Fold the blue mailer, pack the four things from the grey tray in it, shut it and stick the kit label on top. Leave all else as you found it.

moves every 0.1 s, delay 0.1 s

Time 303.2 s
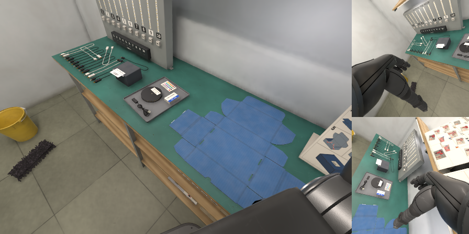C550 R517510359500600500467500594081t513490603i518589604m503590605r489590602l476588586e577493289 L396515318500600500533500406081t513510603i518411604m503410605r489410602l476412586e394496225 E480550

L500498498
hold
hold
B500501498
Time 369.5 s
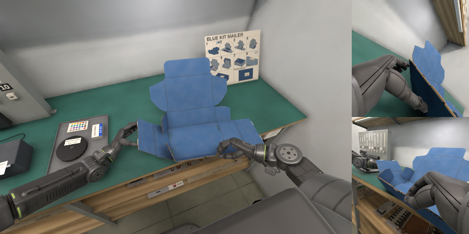C550 R538634315430571490450462578000t514537602i516548605m502548604r489544602l476546592e603600233 L464630337596509525524514404081t513511603i517410604m504410605r490409601l477412586e391594252 E480550

Rt503531479m501491496
Rt503533477
Rt501523487i498486494m501494498r500498499 Lt500503498i500497498m500496498r500497499l500497498
Rt500506498i499497499m500499500r500499500 L499499500i500497498
Rt500499500i500501500m500501500r500501500l500501500 L497498501t500503498i500497498r500497498l500495497
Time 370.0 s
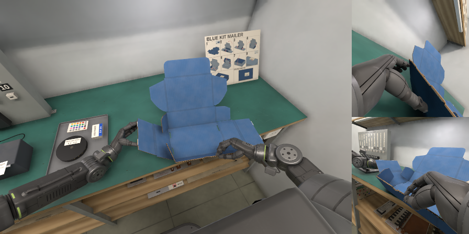C550 R538634315430571490450462578000t515536603i519548605m503547604r490544602l476546592e602600233 L464630337596509525524514404081t513512603i517410604m504409605r490408601l477412586e391594252 E480550

Rt500499500i500501500m500502500r500502500l500502500 L496498502t500505498i500493496m500496498r500496497l500495496
Rt500499500i500502500m500503500r500502500l500503500 L496498502t500504498l500497497
Rt500498500i500502500m500503500r500503500l500503500 L496498502t499506497i501491495m500495497r500494497l500495496
R499499499500501500500t499497500i501503500m500503500r500504500l500504500 L497497502t500501499i501494496m500499499r500498499l499498499
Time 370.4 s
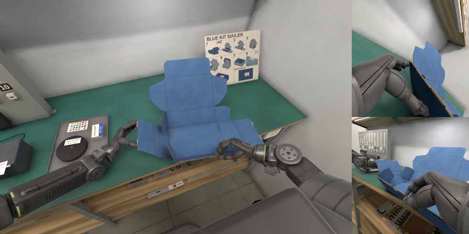C550 R538634315431571490450462578003t515534603i519550605m503549605r490546602l476548592e603600233 L463629337596509525524514404081t513517600i517407603m504404602r489404598l477407582e390593252 E480550

R497500500502504500500t499490500i500508500m500507500r500508500l500510500e499499497 L496497502t501505496i501490493m500494495r500494496l499494495
R494500502504507501500t498493501i499504500m500503500l500507500 L496498502t500501499i500494496m500499499r500499499l500499499
R491501503506511501500t498491501i499505500m500505500r500508500l500508500 L496498502t499506496i500490493m500494496r500494496l499496496
R490501504506513501500t499494501 L497498502t500506496i500491492m500494496r500495496l499496495
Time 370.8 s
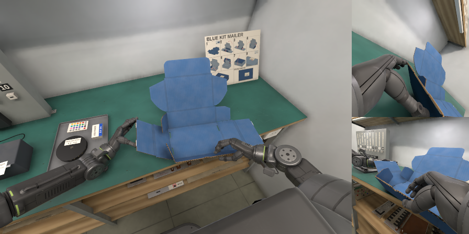C550 R538635315430571493452461579017t514527603i519556605m503555605r490553602l476556592e602600232 L462629338596509525524514404081t513521597i518401599m504399598r489398595l476402578e390592252 E480550

R491501503506512501500m501503500r500504500 Lr500495496
R493501502504509501500t500499500i500499500m501500501r500499500l500499500
R495500501r500499500 Lt500501499i500501499l500500501
R498500501501503500500t500503500i500497500m500497500r500497500l501497500 Li500502501
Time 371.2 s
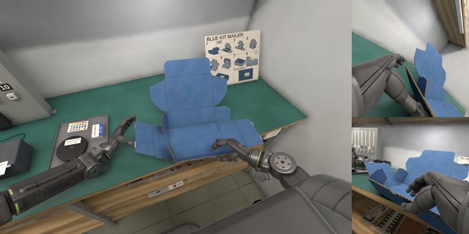C550 R535635317429571507463455582024t513521604i518558605m503558605r490558602l476560592e598602228 L461628339596509525524514404081t513527593i518392592m504393595r489393591l475398573e390592253 E480550

R499499501t500506499m500499499 Ll500500501
R500499500499501500500t500499500i499500500m500499500 Ll500499499
Rt500503500i500496500m500497500r500497500l500497500 Ll500499499
R500499500t501509498i499495499m500498500r500495500l500496500
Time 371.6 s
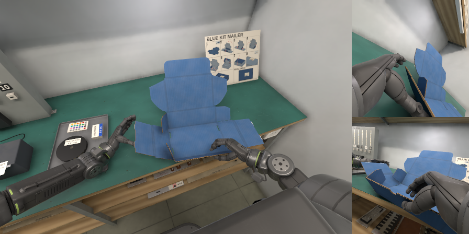C550 R534635318430570509466455582019t513525604i518556605m504556605r490556602l477557592e598603227 L461628339596509525524514404081t513527593i518394593m504393594r489393591l475398574e390592253 E480550

R500499500499500500500t500499500i500499500m499500500r500498500l500498500
Rt499502500i500497500m500496500r500497500l500497500
Rt500509498i500495499m500497499
Rt503526489i499486495m501493497
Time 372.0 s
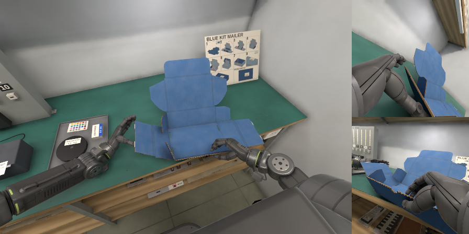C550 R534635318430571508466456583014t513526604i518553605m503554605r490552602l477554592e598602228 L461628339596509525524514404081t513527593i518394593m504393594r489393591l475398573e390592253 E480550

Rt500499501i500499500m500498500r500498500l500499500
Rt499491503i500504502m500498502r500495500l500494500
Ri501503501m500499502
Rm500496500r500495500l500494500
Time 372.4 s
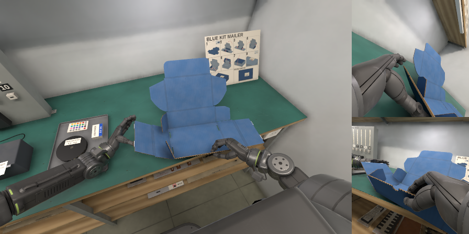C550 R534635318430571508466456583005t513531603i517550605m504549605r490549602l477551592e599602228 L461628339596509525524514404081t513527593i518394593m504393594r489393591l475398573e390592253 E480550

Rm500495500r500495500l500496500
Rm500495500
Rt501507498i500498499m500499499r500499500l500500499
Rt503523491i499489496m500496497r500501500
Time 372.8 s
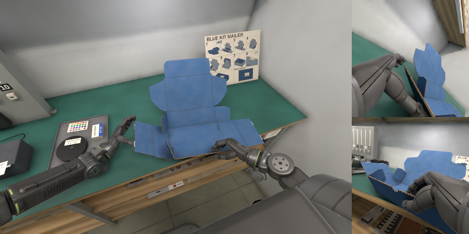C550 R534635318430571508466456583009t512527605i518552605m504545606r490542602l477544592e599602228 L461628339596509525524514404081t513528593i518394593m504393594r489393591l475398573e390592253 E480550

Rt505536480i499481492m500492495r500501500l500501500
Rt505535477i499481491m501489494
Rt504532479m501487493r500498499
Ri497481491r500497499l500499500
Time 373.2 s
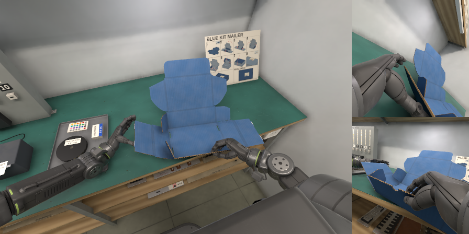C550 R534635318430570508466456583000t515536602i520547604m504545605r490544602l477545592e598602228 L461628339596509525524514404081t513528593i518394593m504393594r489393591l475398573e390592253 E480550

Ri498481490m498486492r500499500
R502500497499498500500i499480490r501494497
R505500495499494500500r501495498
R508499492499490499500
